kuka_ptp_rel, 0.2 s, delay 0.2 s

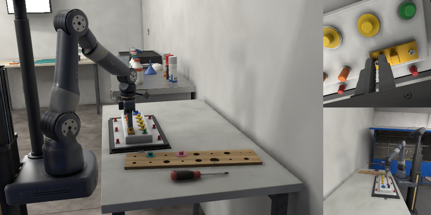R joints -39 18 108 0 53 40, 326 214 74, 1 0 -100, -1 -100 0, 8. Torso joints 461. Base. Camera 237 -1196 531, 16 95 -26, 99 -17 -3

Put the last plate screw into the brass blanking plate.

PTP_REL {A1 -0.14, A2 -0.09, A3 -0.01, A4 0.01, A5 0.11, A6 0.12}
GRIP(22.8)
